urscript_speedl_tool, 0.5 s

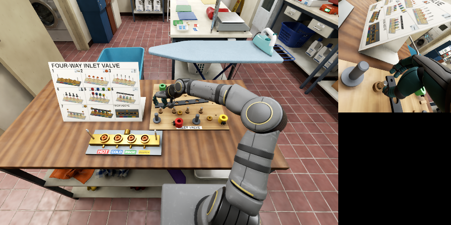R -48 555 531, -8 99 6, -82 -10 56, 33, tips 13 17 104, 20 62 106, 5 62 105. Base. Camera 1480, 0 76 65, 100 0 0

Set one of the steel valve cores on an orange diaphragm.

speedl(in_tool([0.004, -0.008, 0.036, -0.01, 0.01, -0.01]), a=5)
rq_move(197)
set_thumb([-0.002, 0.012, 0.000])
set_index([0.000, -0.015, -0.001])
set_middle([0.000, -0.015, 0.000])
set_base([0.000, 0.000, 0.000])
